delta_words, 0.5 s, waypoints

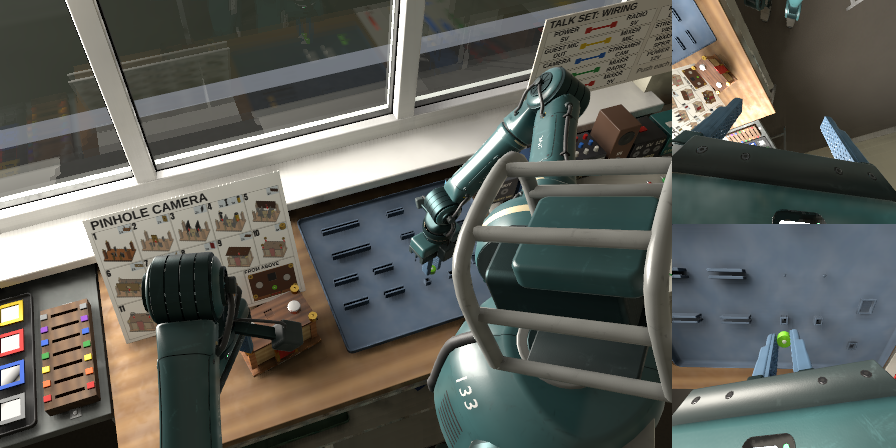R 198 1146 813, -1 100 0, 84 1 55, 18. L -140 659 299, 0 100 0, -28 0 -96, 110. Base. Camera 1226, -1 77 63, 100 2 0

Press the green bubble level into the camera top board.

R left 188 up 39 near 54 cw 1 close 18 L right 0 B500500500
